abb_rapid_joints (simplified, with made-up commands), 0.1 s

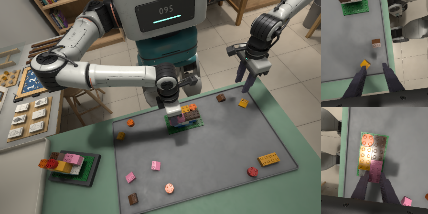R joints 99 24 -105 108 -86 77 -8, 397 -66 857, 0 0 -100, 100 1 0, 30. L joints 108 63 -111 131 93 -81 -23, 339 246 883, 0 0 -100, -100 -1 0, 47. Torso joints 321. Base. Camera 718 -96 1470, -54 -1 -84, 21 97 -15
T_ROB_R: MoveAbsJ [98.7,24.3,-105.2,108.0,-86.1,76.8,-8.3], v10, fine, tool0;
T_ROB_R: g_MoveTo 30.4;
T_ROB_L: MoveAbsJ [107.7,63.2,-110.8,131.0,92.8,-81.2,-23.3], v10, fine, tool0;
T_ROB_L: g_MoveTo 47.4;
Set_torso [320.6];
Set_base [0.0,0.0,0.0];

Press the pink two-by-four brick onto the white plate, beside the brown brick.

T_ROB_R: MoveAbsJ [97.3,24.0,-106.3,107.7,-87.6,75.8,-8.1], v60, fine, tool0;
T_ROB_R: g_MoveTo 0.0;
T_ROB_L: MoveAbsJ [107.6,63.1,-110.8,130.7,92.9,-81.2,-23.5], v20, fine, tool0;
Set_base [-0.1,0.1,0.0];
